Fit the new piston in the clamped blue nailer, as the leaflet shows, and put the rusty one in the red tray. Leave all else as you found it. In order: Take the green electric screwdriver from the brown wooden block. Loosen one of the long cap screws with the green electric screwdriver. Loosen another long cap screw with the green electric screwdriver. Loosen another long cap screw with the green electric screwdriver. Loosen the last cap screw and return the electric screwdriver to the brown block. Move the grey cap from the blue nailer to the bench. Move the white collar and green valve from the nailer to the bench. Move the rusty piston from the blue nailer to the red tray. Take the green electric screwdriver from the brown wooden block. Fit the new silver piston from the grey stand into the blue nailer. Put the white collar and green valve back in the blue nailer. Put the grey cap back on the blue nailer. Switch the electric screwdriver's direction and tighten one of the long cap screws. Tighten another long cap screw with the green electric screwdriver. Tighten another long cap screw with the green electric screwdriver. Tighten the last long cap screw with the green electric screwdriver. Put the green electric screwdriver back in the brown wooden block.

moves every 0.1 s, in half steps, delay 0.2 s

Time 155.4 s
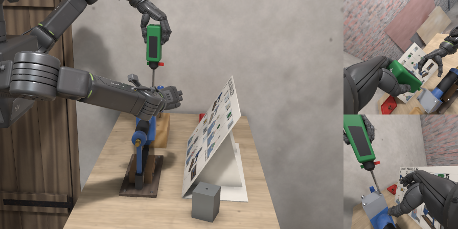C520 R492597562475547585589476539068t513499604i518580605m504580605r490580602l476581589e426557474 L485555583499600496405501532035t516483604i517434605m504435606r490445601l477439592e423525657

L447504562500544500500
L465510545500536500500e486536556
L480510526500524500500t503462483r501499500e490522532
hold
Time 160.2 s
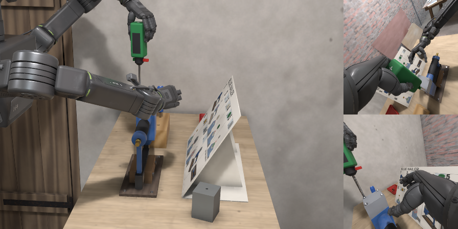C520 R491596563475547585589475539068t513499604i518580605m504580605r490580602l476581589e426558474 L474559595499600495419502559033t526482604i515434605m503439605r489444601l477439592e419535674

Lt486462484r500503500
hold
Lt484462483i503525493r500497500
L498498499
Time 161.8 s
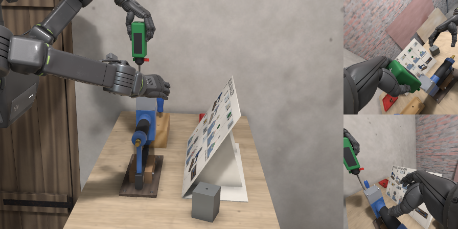C520 R482584539485564575593483533068t513499604i518580605m504580605r490580602l476581589e404541464 L474558595500600495404502528036t514483604i518434605m505435606r490441602l477439592e416529670

R484484473492504500500e480500489 L508458535499500498500
L516480558499500498500
L523540577502496501500r500498500
L534584588e494554554
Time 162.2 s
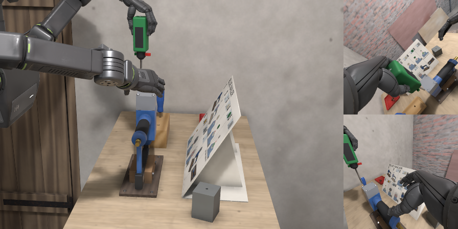C520 R478581533487568572594486531068t513499604i518580605m504580605r490580602l476581589e398540461 L475553600501600495404503526036t514483604i517435605m504435605r489444602l477439592e414529671

L537604591502494501500e491562558
L535610590502494501500r501502500e491564556
L528610588502494501500t504462483r501503499e490568555
L528612588502494501500e490568548
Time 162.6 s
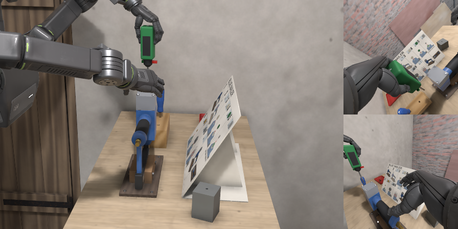C520 R479581533486568572594486531068t513499604i518580605m504580605r490580602l476581589e398541461 L481567613500600496403502524036t513483604i517434605m504435605r489443601l477439592e413538680

L530612587502494501500m500512497r501500500e489568544
L528610579501494502500e490562538
L524606566
L515588546500496500500r500501500
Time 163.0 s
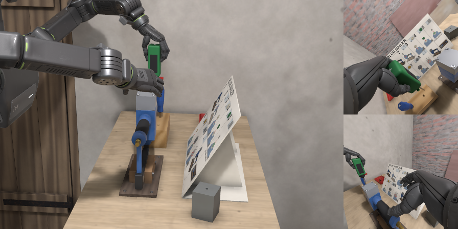C520 R479581533486568572594486531068t513499604i518580605m504580605r490580602l476581589e398541461 L486585626500600496402500521036t514483604i516434605m504435605r489444601l477439592e412549688

L505566526e504542514
R496498499 L501540510e505530509
L499520502
hold
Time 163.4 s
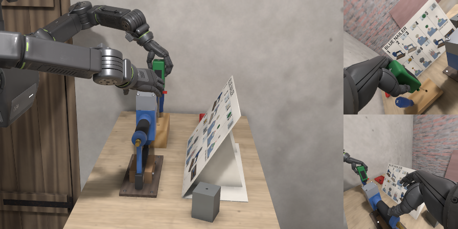C520 R479581533486568572594486531068t513499604i518580605m504580605r490580602l476581589e398540461 L488598632499600496402500519036t514483604i516434605m503435605r489444601l477439592e411556691

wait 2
L496496499
hold
L497496497500496500500
L503496487500488500500
L507496473500478500500
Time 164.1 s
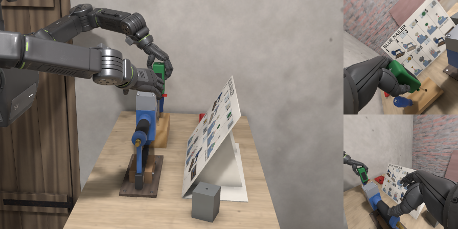C520 R479581533486568572594486531068t513499604i518580605m504580605r490580602l476581589e398540461 L488599632500600496402500519036t514483604i516434605m503435605r489444601l477439592e411557691

L514496459500466500500
L517496450500456500500
L520496443500450500500
L520496443499450498500
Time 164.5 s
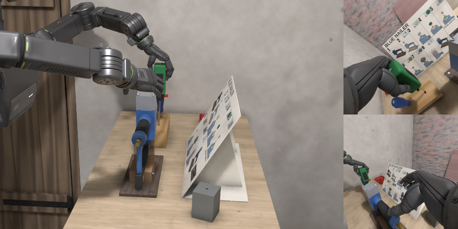C520 R479581533486568572594486531068t513499604i518580605m504580605r490580602l476581589e398540461 L490599628500600496400500507036t514483604i516434605m503435605r489444601l477439592e417553687

L516496452499458498500
L513496463499468498500e537470446
L506496478499480498500t503462483i501525493r500499500e523480465
hold
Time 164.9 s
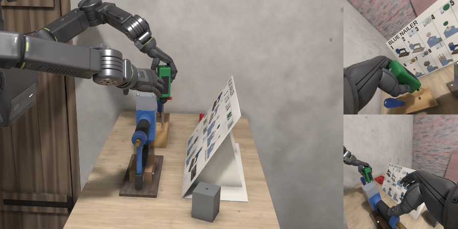C520 R479581533486568572594486531068t513499604i518580605m504580605r490580602l476581589e398540461 L493599620501600496402500481036t514483604i516434605m503435605r489444601l477439592e425547677

hold
Li499524493r501502500
hold
hold
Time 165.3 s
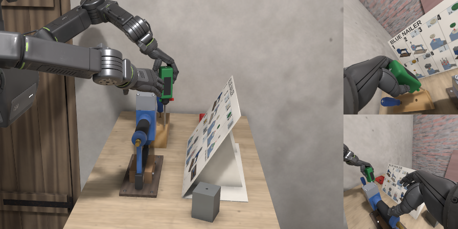C520 R479581533486568572594486531068t513499604i518580605m504580605r490580602l476581589e398540461 L494599618501600496403500475036t513483604i518435606m504435605r489443601l477439592e426546675

L492498510500508500500r500500501
L488498524500518500500
L482498540500530500500r500499500
L479496551500540500500r500498500
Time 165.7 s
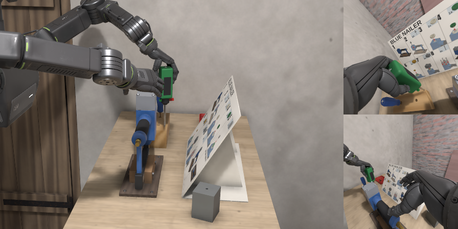C520 R479581533486568572594486531068t513499604i518580605m504580605r490580602l476581589e398540461 L494599618501600496403500477036t513483604i518435606m504435605r489443602l477439592e425547677

L477496558500544500500
L477496560500546500500t505462483r500501500
L481498553499540498500
L484498542499532498500
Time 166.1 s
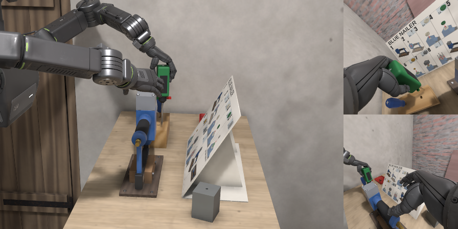C520 R479581533486568572594486531068t513499604i518580605m504580605r490580602l476581589e398540461 L491599626500600496400500497036t513483604i518434606m504435605r489442602l477439592e417553687

L488498526499520498500r500499500
hold
L495496504500504500500
Lm500512497r500501500
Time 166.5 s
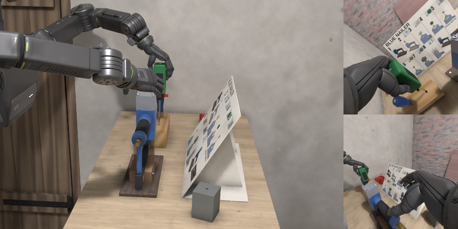C520 R479581533486568572594486531068t513499604i518580605m504580605r490580602l476581589e398540461 L489599632500600496401501514036t513483604i518434606m504435605r489443602l477439592e412557691

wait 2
Lr500499500
L495498497
L492500494
L490504494r501501500
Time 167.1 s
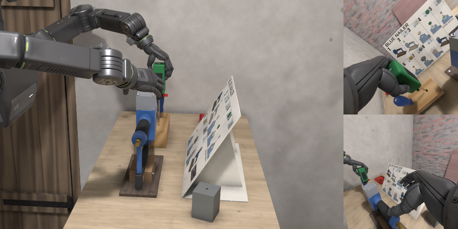C520 R479581533486568572594486531068t513499604i518580605m504580605r490580602l476581589e398540461 L489599633500600496401501515036t513483604i518434606m504435605r489443602l477439592e411557691

L493508496
L495512497
L498512499
L498512499r500499500
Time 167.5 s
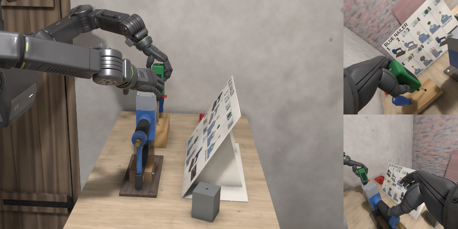C520 R479581533486568572594486531068t513499604i518580605m504580605r490580602l476581589e398540461 L488601632500600496401501515036t513483604i518434606m504435605r489443602l477439592e411558692

L498512501e501496498
L496512499
L496510499t505462483r500501500
hold
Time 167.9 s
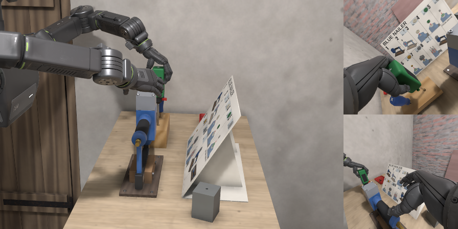C520 R479581533486568572594486531068t513499604i518580605m504580605r490580602l476581589e398540461 L488603632500600496401501515036t513483604i518434606m504435605r489443602l477439592e411558692

L498502501
hold
Lr500499500
hold
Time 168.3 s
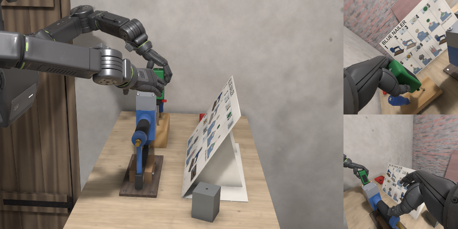C520 R479581533486568572594486531068t513499604i518580605m504580605r490580602l476581589e398540461 L488604632500600496401501515036t514483604i518434606m504435605r489444602l477439592e411558692

hold
L496516499
L496536499r500501500
L496554499
L498560499499502498500e509532504
L498554499i499525493r500499500
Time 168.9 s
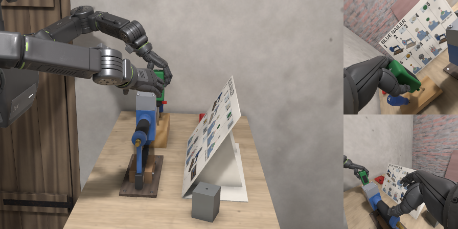C520 R479581533486568572594486531068t513499604i518580605m504580605r490580602l476581589e398540461 L488608632500600496401501515036t514483604i518434606m504435605r489443602l477439592e412560692

L498542499
L496526501500500500500
L496514501m500511498r500501500
hold
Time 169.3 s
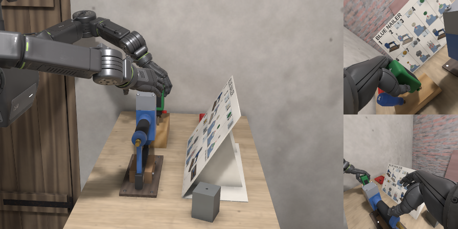C520 R479581533486568572594486531068t513499604i518580605m504580605r490580602l476581589e398540461 L488616632501600496401501516036t514483604i517434605m504435605r489443602l477439592e413564692

L498500499
Lr500498500
hold
hold
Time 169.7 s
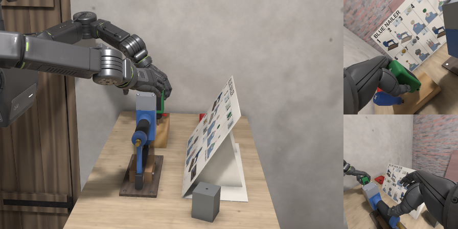C520 R479581533486568572594486531068t513499604i518580605m504580605r490580602l476581589e398540461 L488618632501600496401501515036t514483604i517434605m504435606r488443602l477439592e413564692

Lr501502500
hold
L498496499
Lr500498500
hold
L498496499
Lr500502500
hold
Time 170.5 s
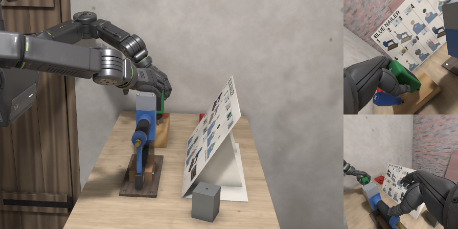C520 R479581533486568572594486531068t513499604i518580605m504580605r490580602l476581589e398540461 L488618632500600496401501515036t514483604i517434605m504435606r489444601l477439592e413564692

hold
Lt501479494i500513498m500506499r501500500
Lt500499500i500500501m500500501r500499500
Lt500501500i500499500m500499500r500498500l500499500
Lt500501500i500499500m500498500r500497500l500498500
Lt500501499i500498499m500498499r500497500l500497500
L498498501t500502500i500498500m500497500r500496500l500496500
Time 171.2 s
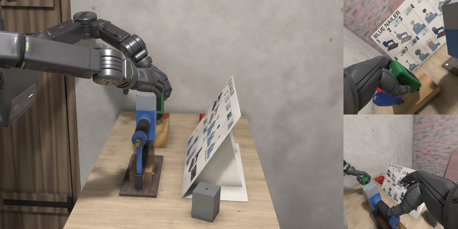C520 R479581533486568572594486531068t513499604i518580605m504580605r490580602l476581589e398540461 L488618632500600496401501515040t514485605i517433606m504433606r489443602l477439592e413564692

Lt500511499i500492499m500493499r500489500l500490500
Lt499513500i500488500m500488500r500484500l500487499
Lm500491499r501486500l500489499
Lt499505500i500496500m500496499r501491500l500494499
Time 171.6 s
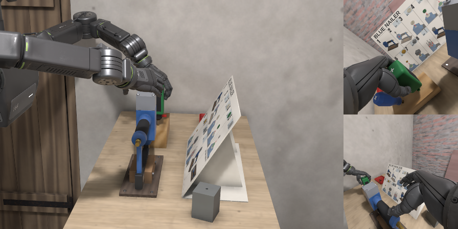C520 R479581533486568572594486531068t513499604i518580605m504580605r490580602l476581589e398540461 L488618632500600496401501515051t514491604i517427605m504428606r489435602l477431592e413564692

Li500502500m500501500
Li500504500m500502500l500499500
hold
hold
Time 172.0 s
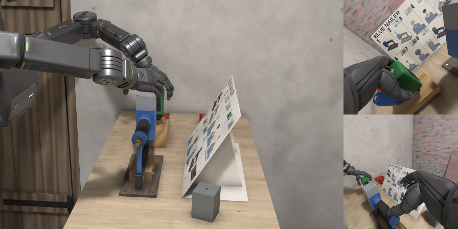C520 R479581533486568572594486531068t513499604i518580605m504580605r490580602l476581589e398540461 L488618632500600496401501515063t513499604i517423605m504423605r490423602l477422591e413564692

Lt500499500
hold
L498488499
L498468499
L498442499
L498416501
L489404497
